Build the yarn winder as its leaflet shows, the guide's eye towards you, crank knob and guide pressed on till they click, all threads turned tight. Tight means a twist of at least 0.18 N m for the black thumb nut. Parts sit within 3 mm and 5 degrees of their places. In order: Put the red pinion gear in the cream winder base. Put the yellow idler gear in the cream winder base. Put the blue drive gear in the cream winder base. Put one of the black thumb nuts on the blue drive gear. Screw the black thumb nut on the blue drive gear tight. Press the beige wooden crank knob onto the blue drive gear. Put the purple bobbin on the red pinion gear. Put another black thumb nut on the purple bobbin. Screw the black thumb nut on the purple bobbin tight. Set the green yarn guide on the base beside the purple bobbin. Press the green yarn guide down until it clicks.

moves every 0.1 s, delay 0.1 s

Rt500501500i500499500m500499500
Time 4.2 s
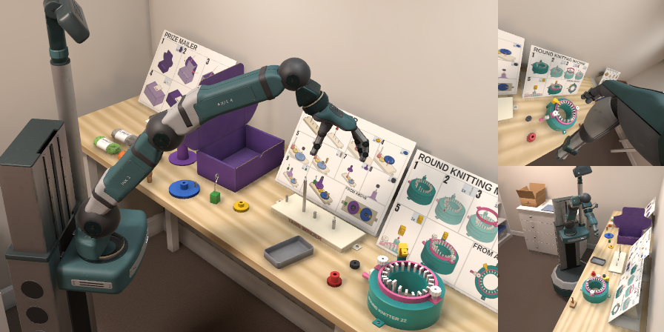C532 R555728636500600499599500487096t515488623i521606624m504606625e449720648

R499498500501502499500t500512501i500488501m500488500
R498495499503505499500t500511501i500487501
R496497499506508498500t500514501i500487501m500488500
R496503498508512496500t500513500i500488500m500488500
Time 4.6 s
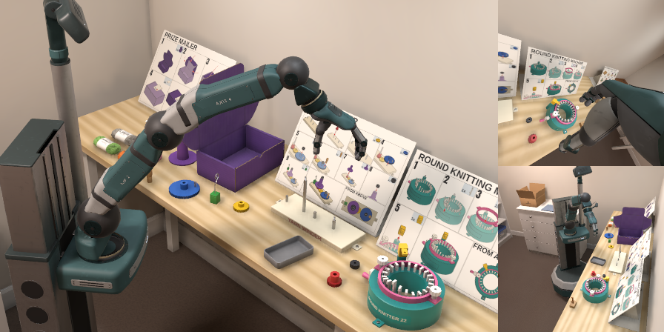C532 R554727636501600502598499482081t515498624i521594625m504596625e449719648

R493507498510514495500t500513500i500489500m500488500
R493510498510514495500t500512500i500490500m500488500
R493511498510514495500t500512500i500489500m500488500
R493511498511514495500t500501500i500499500m500500499
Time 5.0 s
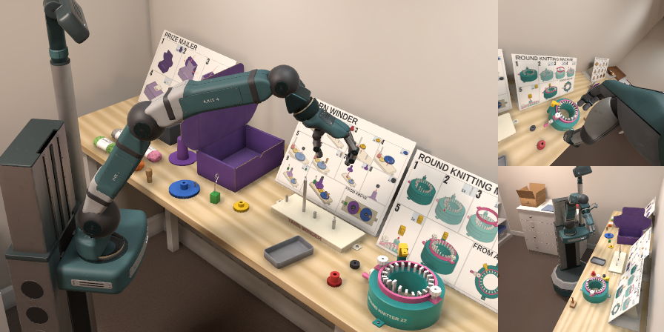C532 R552730636510598516592497462054t515513624i521581626m504582625e439713649

R493512498511514495500t501510499i500493499m500497499
R493515498511514495500t500502500i500496500m500495500
R494522498510512496500t500503500i500495500m500496501
R495532498508510497500t499501500m500496500
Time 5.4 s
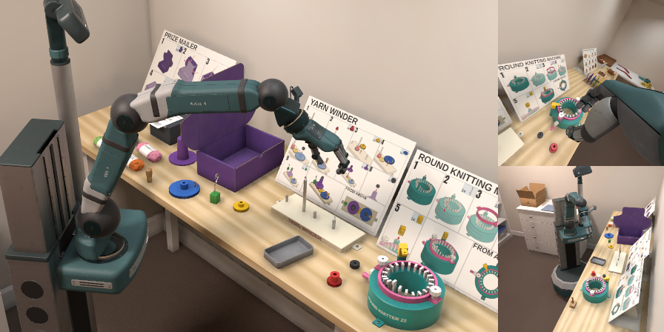C532 R550736636522593528582498443040t516520624i521574625m504576625e428709650

R497535499505506498500t500509499i500493499
R498532499502503499500t502522495i500486497m500493498
R499522499t501505499i500496499m500497500
R500510499500500500500t500493501i500506501m500500501
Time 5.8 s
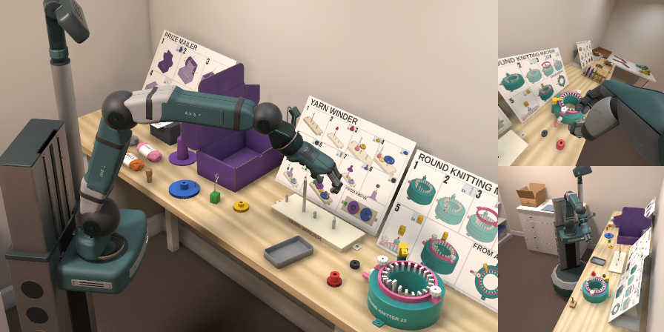C532 R549750636527591533577500436021t516532622i521564624m504572624e423707651

hold
hold
hold
B500500496
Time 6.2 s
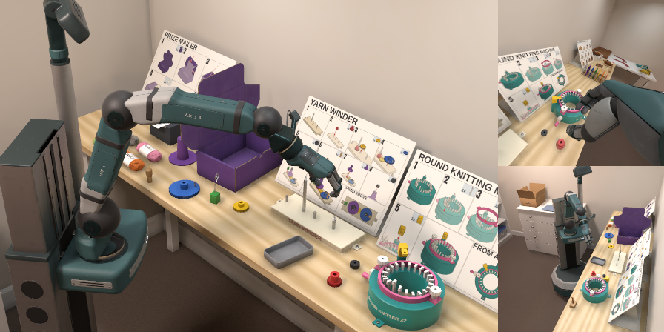C532 R549751636527591533577500436036t515521624i521573626m504573626e423707651

B500500487
B500500475
R500500499 B500500462
R500500499 B500500451
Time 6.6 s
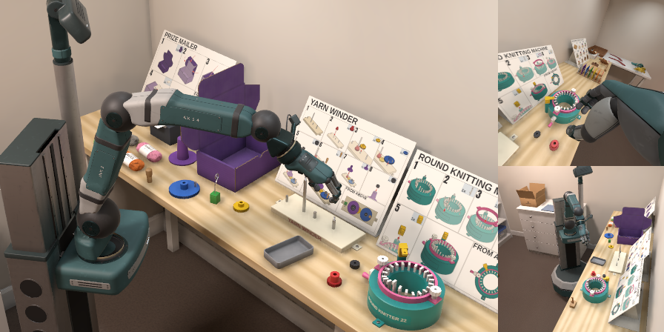C532 R547751627528591531574500432037t515521624i521573626m504573626e423707649

R500500499 B500500441
R500500499 B500500434
B500500429
B500500426
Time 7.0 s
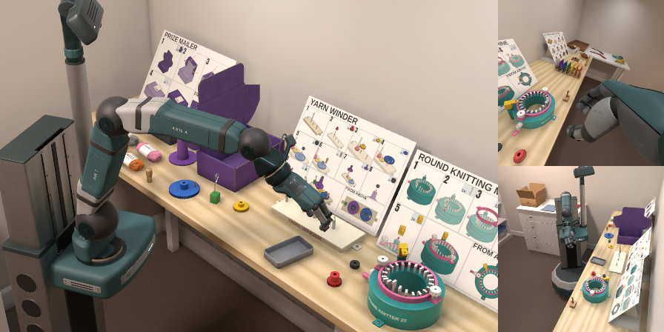C532 R541751602533591526562500421037t515521624i521573626m504573626e421707643

R499500500 B500500423
B500500425
B500500428
B500500434
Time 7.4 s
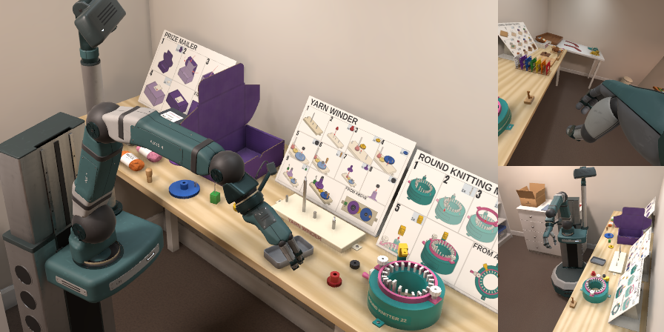C532 R524751568538591518542500409037t515521624i521573626m504573626e417707635

B500500441
B500500450
R500500500 B500500461
B500500473
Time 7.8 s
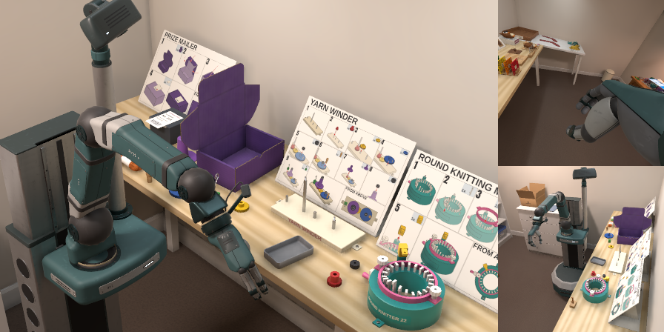C532 R504751542541591510524500403037t515521624i521573626m504573626e412707630

R501500500 B500500486
R501500501 B504500496
B517500501
B533500501
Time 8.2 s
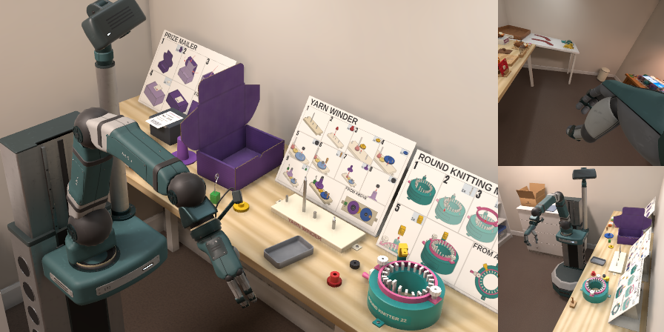C532 R500751538541591509520500402037t515521624i521573626m504573626e411707628

B544500500
B546500500
B540500500
B528500500
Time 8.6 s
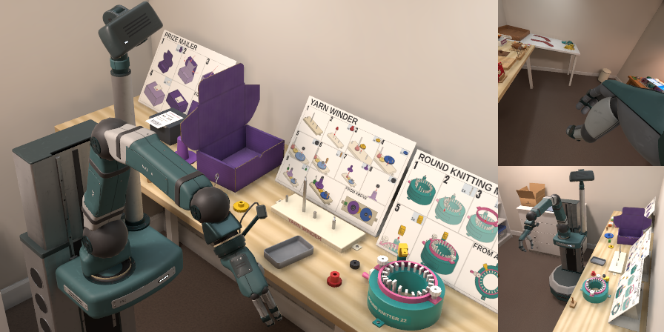C532 R514752524541591509520500402037t515521624i521573626m504573626e423707616

B512500501
B502500507
B499500518
B500500530
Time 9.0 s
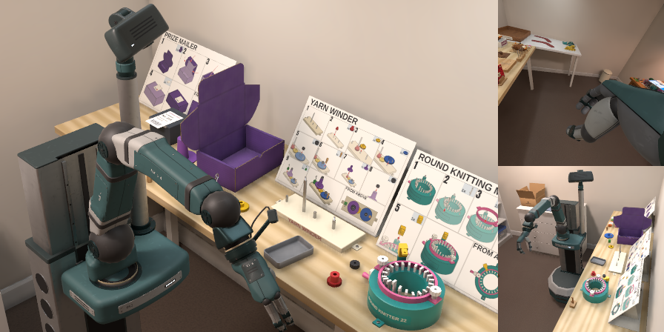C532 R518751522541591509522500402037t515521624i521573626m504573626e429707611

R501501500 B500500541
B500500551
R500499501 B500500559
B500500566
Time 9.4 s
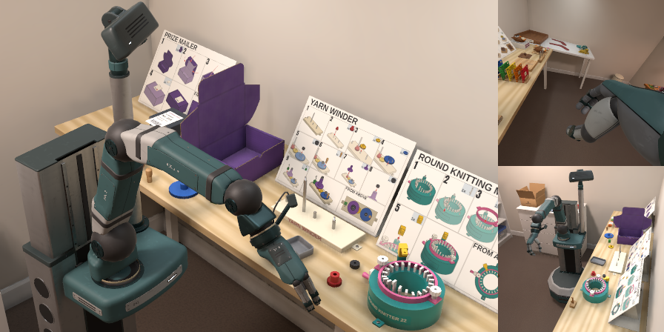C532 R533751539540591515535500406037t515521624i521573626m504573626e432707614

B500500571
R500500501 B500500575
B500500578
B500500577
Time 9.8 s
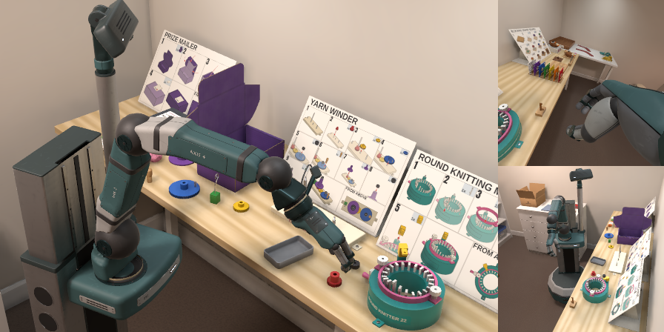C532 R552751570535591523554500416037t515521624i521573626m504573626e436707621

B500500575
B500500571
B500500565
B500500558
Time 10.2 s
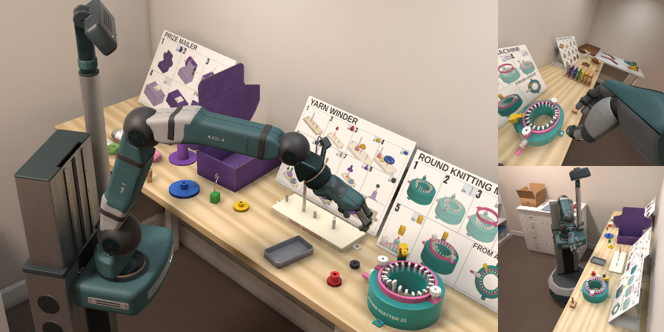C532 R564751605529591530572500430037t515521624i521573626m504573626e440707629

B500500550
B500500539
R500500499 B500500528
B500500517
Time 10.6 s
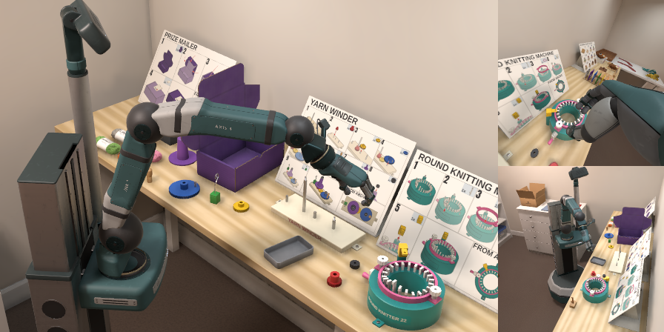C532 R567751627525591534580500440037t515521624i521573626m504573626e441707635

R500500499
hold
hold
hold
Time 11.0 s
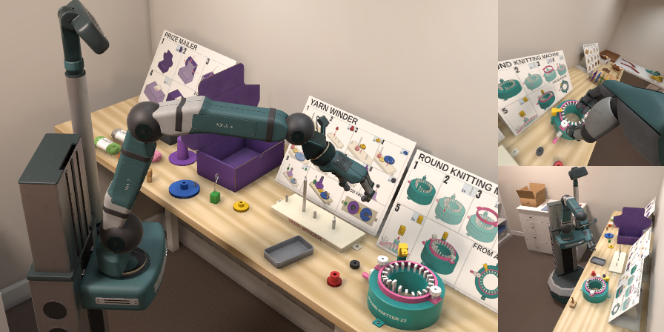C532 R567751631524591535582500443037t515521624i521573626m504573626e441707636

R495504499
R490511498500501500500
R485525497
R481540496500501500500
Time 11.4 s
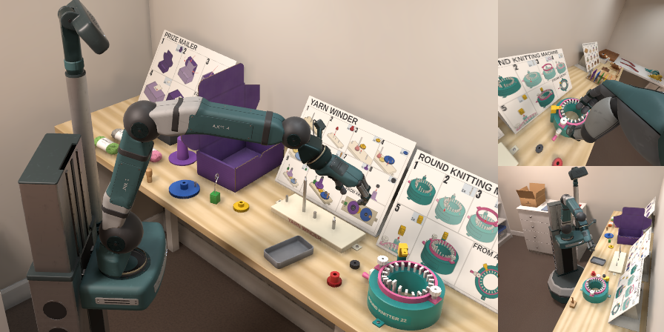C532 R564755630525591534581500442037t515521624i521573626m504573626e439706636

R481548496500501500500
R483550496500501500500
R489552497
R494554498
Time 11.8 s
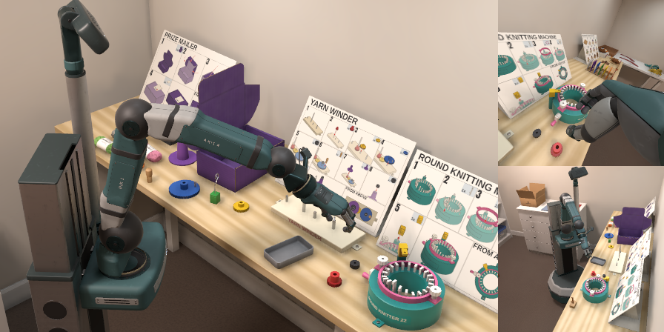C532 R557776629525591534580500441037t515521624i521573626m504573626e434705636

R497554499
R497552499
R498545499
R499535499
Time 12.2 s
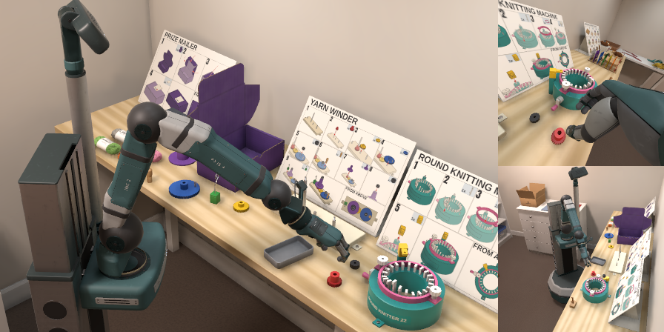C532 R555799629525591534580500441037t515521624i521573626m504573626e441707635

R500523499
R500513499
hold
R500501500
